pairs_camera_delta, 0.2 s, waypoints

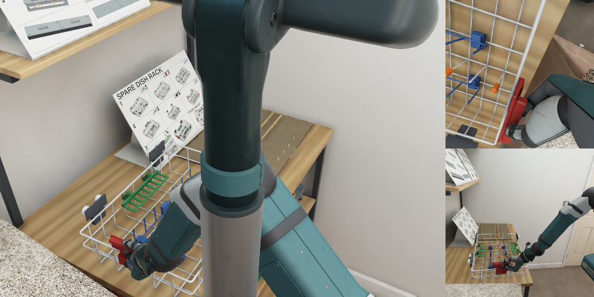R -234 243 1113, -62 -32 72, 0 92 40, 1, tips 15 36 124, 16 58 125, 7 45 63. Base. Camera 998, 0 -81 -58

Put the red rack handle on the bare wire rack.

position x=-1 y=+8 z=+2 rotation rx=-0.1 ry=-0.1 rz=+0.0 grip=-1 thumb thumb_x=+2 thumb_y=+14 thumb_z=-5 index index_x=+2 index_y=-13 index_z=-5 middle middle_x=+0 middle_y=+0 middle_z=+0 | base forward=+0 left=+0 turn_left=+0.0
